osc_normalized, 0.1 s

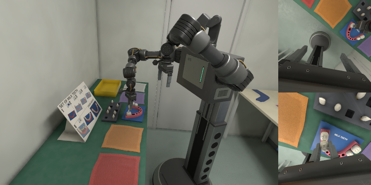R 456 -285 917, 1 0 -100, 15 -99 0, 25. L 313 -47 1212, 0 0 -100, 0 -100 0, 110. Base. Camera 804 818 1588, -32 -85 -43, -94 33 6

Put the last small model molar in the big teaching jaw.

[-0.043, 0.008, -0.015, 0.011, 0.005, -0.063, 1.00, 0.000, 0.000, 0.000, 0.000, 0.000, 0.000, -1.00, 0.000, 0.000, 0.000]
